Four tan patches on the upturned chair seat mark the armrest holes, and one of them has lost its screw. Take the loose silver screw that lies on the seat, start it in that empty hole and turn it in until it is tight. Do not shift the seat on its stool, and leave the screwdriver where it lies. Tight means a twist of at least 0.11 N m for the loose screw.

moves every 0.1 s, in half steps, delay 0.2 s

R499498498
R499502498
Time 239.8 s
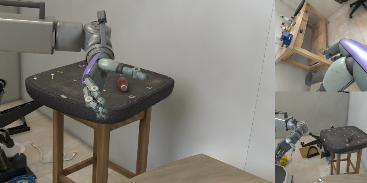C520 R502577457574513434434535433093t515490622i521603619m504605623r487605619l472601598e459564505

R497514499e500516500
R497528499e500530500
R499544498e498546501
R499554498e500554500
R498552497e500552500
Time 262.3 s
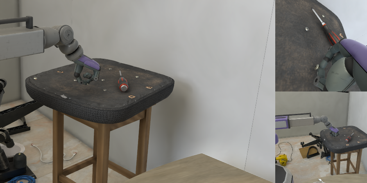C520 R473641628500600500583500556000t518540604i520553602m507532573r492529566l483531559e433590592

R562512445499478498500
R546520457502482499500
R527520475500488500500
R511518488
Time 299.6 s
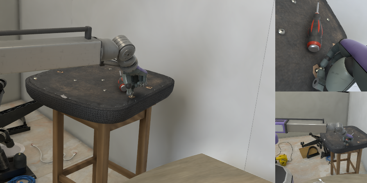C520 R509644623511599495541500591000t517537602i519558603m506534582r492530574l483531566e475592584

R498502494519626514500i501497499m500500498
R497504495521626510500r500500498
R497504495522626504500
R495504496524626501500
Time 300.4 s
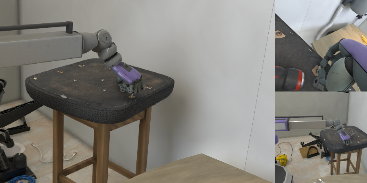C520 R508643624508598517591500459000t517538603i520557603m506534579r492529571l483531563e459594605

hold
hold
R498502497499496503500t501501499i500498499
R498502497499492503500t500499500i500499500r500500499
R498502497497486502500i500501500r500501500
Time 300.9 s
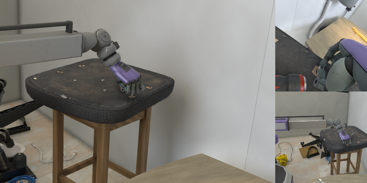C520 R508643624509598517590500456000t517538603i520557603m506534579r492529571l483531563e459594606

R501502497494476502500r499500500
R501500497489450502500t500499500i500502501r500499500
R502500499485422503500t500498500i500502501r500499500
R502500499481398501500t500495502i500505502r500500499
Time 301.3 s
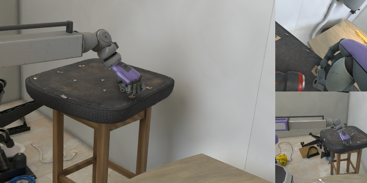C520 R508644623505599514596500472000t517537603i520558602m506534579r492529572l483531563e460593602

R500500500479382497500t499496500
R500498500478374493500t499498500i499504502
R503496501479372487500t500500499
R503494501483372482500i499501500
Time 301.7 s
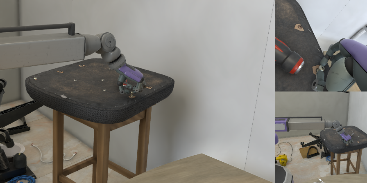C520 R508644623499600503594500535001t517533603i520563604m506534579r492529572l483531564e466593591

R500494500487374480500i500499499m500501503r500500502l500500502
R498494501492392481500t500500501m500501505r500501503
R500496500497414485500i499499500m500502506l499501504
R500496500500448493500m500502505r499501503l499501504
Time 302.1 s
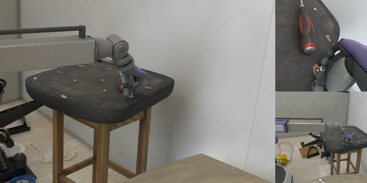C520 R509644623514599495530501595001t517533603i519563604m506534581r492530574l483531565e477592583

R500496500501478497500r499501503
Rl500501502
Rm500500501l500501502
R499498498r500500501
